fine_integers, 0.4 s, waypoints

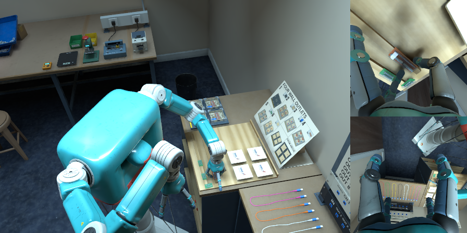R 382 -172 1314, 0 0 -100, 0 100 0, 126, tips 0 -73 123, 72 0 123, 0 72 123, -72 0 123. L 362 272 852, 0 -1 -100, 80 60 0, 29, tips 0 21 123, 97 0 107, 0 -21 123, -98 0 106. Base. Camera 682 -598 2170, -38 62 -69, 88 47 -7
38198,-17221,131410,2,-31381,17,12610,0,-7256,12321,7238,0,12328,0,7238,12328,-7239,0,12327,36171,27172,85224,13987,28064,-62,2946,0,2136,12312,9715,0,10719,0,-2150,12307,-9843,0,10614,0,0,0

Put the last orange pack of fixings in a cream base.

38221,-17239,131402,3,-31405,-4,12610,0,-7253,12323,7235,0,12329,0,7235,12329,-7235,0,12329,36131,27127,85298,14123,28062,111,1857,0,1636,12312,9641,0,10793,0,-1650,12307,-9643,0,10814,88,7,-3
